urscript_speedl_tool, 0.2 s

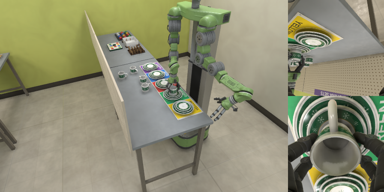R 198 1023 1398, 0 100 0, 96 0 26, 53, tips 19 -35 146, 18 34 146, -18 34 146, -18 -34 146. L 444 945 1012, -62 74 26, -39 0 -92, 126, tips 19 101 127, 18 -102 129, -18 -102 128, -18 102 129. Base. Camera 1919, -4 61 79, 100 7 0

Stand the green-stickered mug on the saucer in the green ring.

speedl(in_tool([0.000, 0.000, 0.000, 0.00, 0.00, 0.00]), a=5) # right
rq_move(139) # right
set_thumb([0.000, -0.036, 0.005]) # right
set_index([0.000, 0.046, 0.005]) # right
set_middle([0.000, 0.047, 0.005]) # right
set_ring([0.000, -0.046, 0.005]) # right
speedl(in_tool([0.000, 0.000, 0.000, 0.00, 0.00, 0.00]), a=5) # left
rq_move(0) # left
set_thumb([0.000, 0.000, 0.000]) # left
set_index([0.000, 0.000, 0.000]) # left
set_middle([0.000, 0.000, 0.000]) # left
set_ring([0.000, 0.000, 0.000]) # left
set_base([0.000, 0.000, 0.00])
